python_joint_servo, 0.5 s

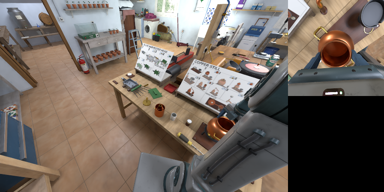R joints 15 8 -24 120 4 52 28, 371 -235 191, 1 0 -100, -94 -35 -1, 94. Torso joints 455. Base. Camera 4 166 690, 70 15 -70, 21 -98 0
arm.servo_j([0.256, 0.142, -0.423, 2.092, 0.077, 0.914, 0.487])
arm.gripper.move(0.094)
torso.move(0.455)
base.move(0.000, 0.000, 0.000)

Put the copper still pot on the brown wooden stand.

arm.servo_j([0.254, 0.157, -0.420, 2.092, 0.084, 0.901, 0.495])
arm.gripper.move(0.084)
